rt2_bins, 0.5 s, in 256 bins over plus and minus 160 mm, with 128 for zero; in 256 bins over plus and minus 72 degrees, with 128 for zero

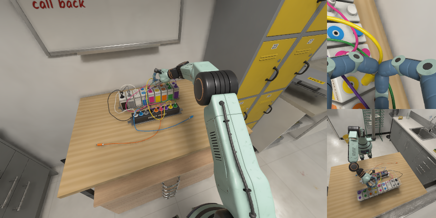R 786 8 195, 66 55 -52, 72 -66 22, 1, tips 0 -13 132, 2 2 133, -9 5 132. Base. Camera 49 184 647, 68 -23 -70, -32 -95 0

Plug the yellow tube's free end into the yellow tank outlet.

0 130 127 105 134 131 125 255 128 128 128 128 128 128 128 128 128 128 128 128
